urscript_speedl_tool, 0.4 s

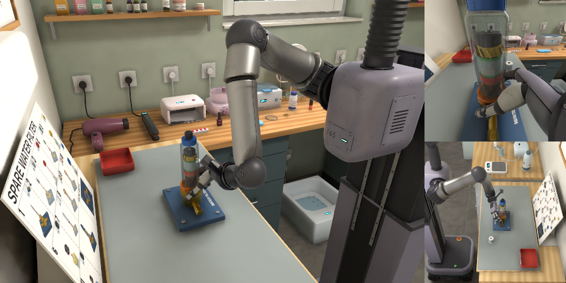R -60 460 654, -75 66 1, 2 1 100, 71, tips 13 -2 105, 20 82 105, 6 81 105, -8 34 55. Base. Camera 533, 0 45 89, 100 1 0

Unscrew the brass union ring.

speedl(in_tool([0.000, -0.003, -0.001, -0.50, 0.01, 0.43]), a=5)
rq_move(31)
set_thumb([0.000, 0.000, 0.000])
set_index([0.000, 0.000, 0.000])
set_middle([0.000, 0.000, 0.000])
set_ring([0.000, 0.000, 0.000])
set_base([0.000, 0.000, 0.000])
